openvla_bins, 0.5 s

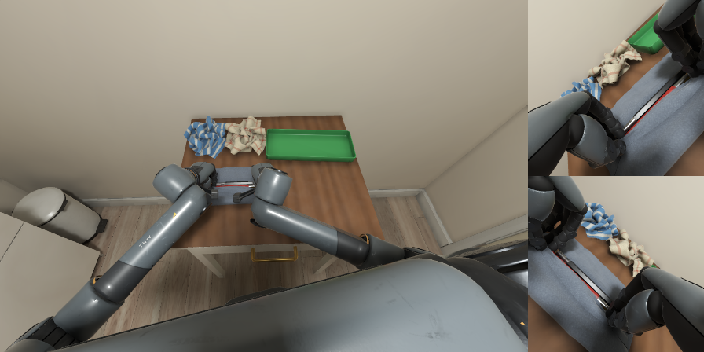R -14 37 705, 0 52 85, -19 -84 51, 0, tips 16 44 124, 24 51 125, 6 49 125, -13 47 121. L -177 33 711, 0 53 85, -14 84 -53, 0, tips 18 -40 122, 24 -56 124, 6 -57 124, -13 -52 121. Base. Head -13 56. Camera 1438, 0 -55 -83

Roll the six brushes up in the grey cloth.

128 124 118 128 127 127 0 128 128 128 128 128 128 128 128 128 128 128 128 128 124 118 128 128 128 1 128 125 127 128 129 128 128 129 128 128 128 128 128 128 128 128 128
